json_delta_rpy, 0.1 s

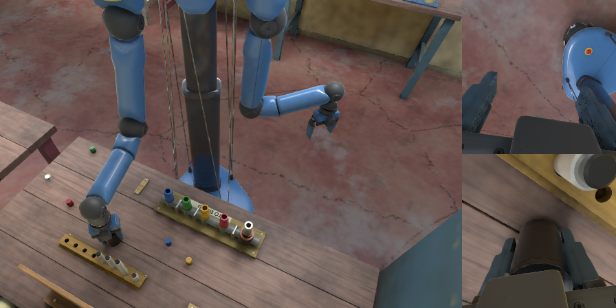R 490 -344 28, 0 0 -100, 25 -97 0, 51. L 105 500 142, 0 0 -100, 26 -97 0, 94. Base. Camera 981 23 1135, -61 7 -79, 7 100 3

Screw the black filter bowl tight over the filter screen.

{"right": {"position": {"x": 0.1, "y": 3.4, "z": 9.1}, "rotation": {"roll": 0.0, "pitch": 0.0, "yaw": 0.5}, "grip": 0.43}}
